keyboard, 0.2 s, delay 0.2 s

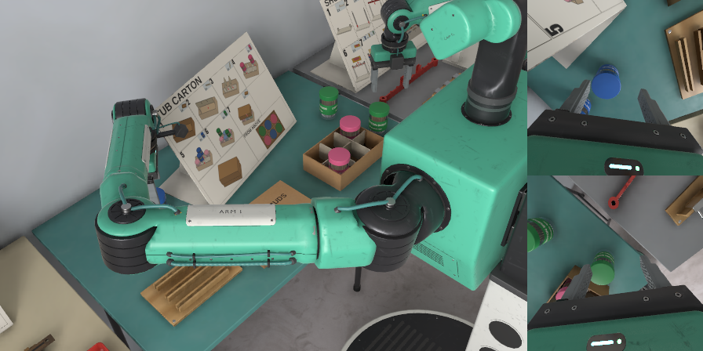R 291 900 1302, 0 100 0, 99 0 11, 78. L -316 906 944, 2 100 -1, 13 -1 -99, 78. Base. Camera 1028, -4 68 73, 100 7 0

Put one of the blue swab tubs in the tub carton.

L> a1 f1
